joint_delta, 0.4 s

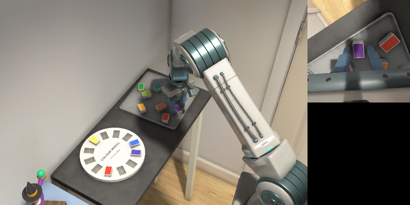R joints 22 46 -28 98 29 43 -31, 453 -362 31, -1 0 -100, 56 83 -1, 34. Torso joints 499. Base. Camera 170 610 1086, 25 -65 -72, -93 -36 0

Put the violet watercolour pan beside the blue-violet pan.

R500502502505502490499484 B500500500
